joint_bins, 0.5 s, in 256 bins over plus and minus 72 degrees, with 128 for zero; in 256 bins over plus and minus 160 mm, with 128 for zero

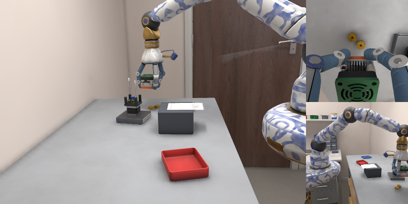R joints 54 47 5 66 -3 67 -76, 425 -451 103, 0 1 -100, 89 45 1, 48, tips 0 -21 147, 18 11 147, -47 27 148. Torso joints 509. Base. Camera 699 593 322, -24 -94 -26, -97 26 -4

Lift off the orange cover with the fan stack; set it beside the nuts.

129 128 128 141 128 115 128 60 128 128 128 128 128 128 128 128 128 128 128 128 128
